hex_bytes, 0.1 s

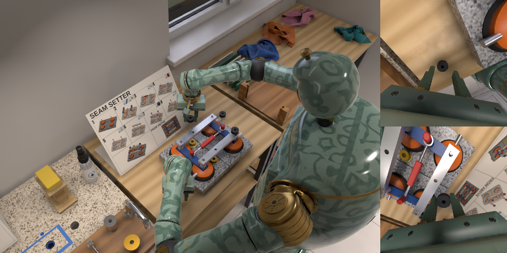R 20 953 839, -1 100 1, -100 -1 -1, 31. L -22 1063 538, 1 100 0, 100 -1 2, 43. Base. Camera 1123, 2 77 64, 100 -2 0

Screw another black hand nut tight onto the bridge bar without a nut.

8A88777A97FE8015DBC678008008008008008009C5800800800
